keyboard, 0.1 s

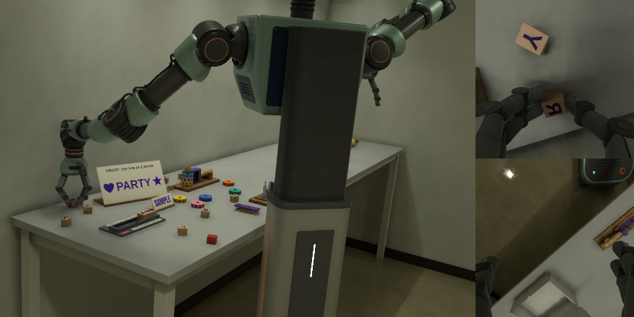R 482 188 1955, 0 100 0, -95 0 -31, 126, tips 0 -75 146, 12 74 147, -12 74 147. L -499 557 1640, 0 100 0, -82 0 -57, 22, tips 0 20 146, 12 -18 146, -12 -20 147. Base. Camera 1346, 2 22 97, 100 -8 0

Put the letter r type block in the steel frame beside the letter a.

L> x16 thumb 0 -4 -1 index 0 2 -1 middle 0 3 -1
